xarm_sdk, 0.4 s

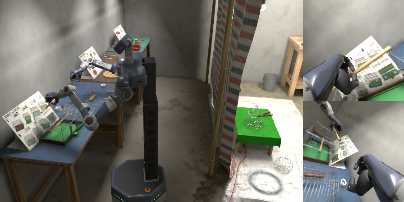R 520 -320 260, 31 29 -91, 67 61 42, 14, tips 17 27 107, 18 67 108, 6 44 74, -10 40 66, -22 39 60. L 634 70 254, 40 -13 -91, -86 28 -42, 1, tips 19 -33 107, 19 -55 108, 6 -44 65, -10 -42 58, -21 -41 53. Base. Camera 32 1897 1185, -7 -89 -46, -100 9 -1
right.set_servo_cartesian([520.1, -319.8, 259.9, 155.1, -0.1, 132.7])
right.set_gripper_position(122)
right.move_thumb(16.9, 26.8, 106.6)
right.move_index(17.7, 67.4, 107.9)
right.move_middle(6.3, 43.6, 74.1)
right.move_ring(-10.0, 40.4, 66.1)
right.move_little(-21.6, 39.1, 60.0)
left.set_servo_cartesian([634.1, 70.3, 253.8, -155.1, -0.2, -107.8])
left.set_gripper_position(12)
left.move_thumb(18.6, -33.3, 107.1)
left.move_index(19.3, -55.3, 108.2)
left.move_middle(6.2, -44.1, 64.9)
left.move_ring(-10.4, -41.9, 57.8)
left.move_little(-21.4, -41.2, 52.5)
base.move(0.0, 0.0, 0.0)

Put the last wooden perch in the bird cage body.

right.set_servo_cartesian([520.0, -320.0, 259.9, 155.2, 0.0, 132.7])
right.set_gripper_position(124)
right.move_thumb(16.8, 26.7, 106.6)
right.move_index(17.7, 67.3, 108.0)
right.move_middle(6.3, 43.7, 74.4)
right.move_ring(-10.1, 40.5, 66.2)
right.move_little(-21.4, 39.1, 60.0)
left.set_servo_cartesian([634.4, 70.6, 248.2, -155.2, -0.2, -107.8])
left.set_gripper_position(3)
left.move_thumb(18.4, -36.9, 105.6)
left.move_index(19.7, -51.1, 106.3)
left.move_middle(6.2, -44.1, 65.3)
left.move_ring(-10.6, -42.1, 57.5)
left.move_little(-21.0, -40.4, 53.1)
base.move(-0.1, 0.1, 0.0)
